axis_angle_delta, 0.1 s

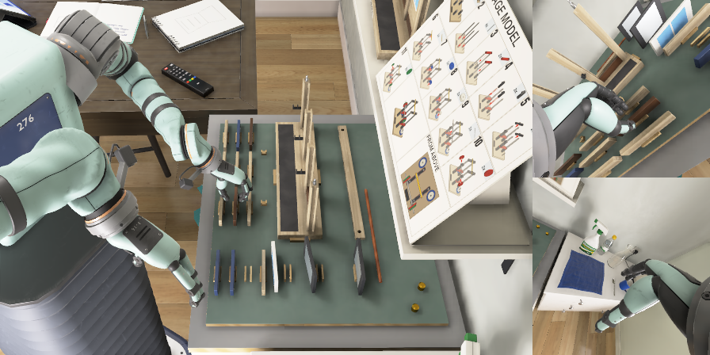R 430 -55 453, 0 0 -100, 100 0 0, 81, tips 13 -10 103, 18 89 104, 3 90 105. L 236 363 56, 0 0 -100, -84 -54 0, 22, tips 13 -22 105, 17 -56 106, 4 -57 106. Base. Camera 746 -316 1106, -34 56 -76, 85 53 0

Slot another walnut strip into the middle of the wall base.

right position: 0.0 0.0 0.0
left position: 0.2 0.0 -0.5; rotation: -0.10 0.11 -0.99 0.5; gripper: 2.0; thumb: 0.0 -0.1 0.0; index: 0.0 0.1 0.0; middle: -0.1 0.1 0.0
base: 0.0 0.0 0.0
